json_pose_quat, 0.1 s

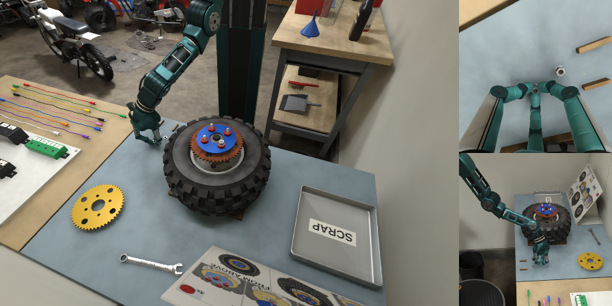R 483 -225 17, 0 0 -100, -51 86 0, 9, tips 0 -13 152, 11 6 152, -11 6 152. Base. Camera 964 174 615, -63 -13 -77, -22 98 1
{"arm": {"position": [0.483, -0.225, 0.017], "rotation": [0.001, 0.267, -0.964, -0.002], "gripper": 0.009, "thumb": [0.000, -0.013, 0.152], "index": [0.011, 0.006, 0.152], "middle": [-0.011, 0.006, 0.152]}, "base": [0.000, 0.000, 0.000]}

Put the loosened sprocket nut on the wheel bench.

{"arm": {"position": [0.483, -0.224, 0.014], "rotation": [0.000, 0.266, -0.964, -0.001], "gripper": 0.000, "thumb": [0.000, -0.005, 0.148], "index": [0.004, -0.001, 0.147], "middle": [-0.003, 0.000, 0.147]}}
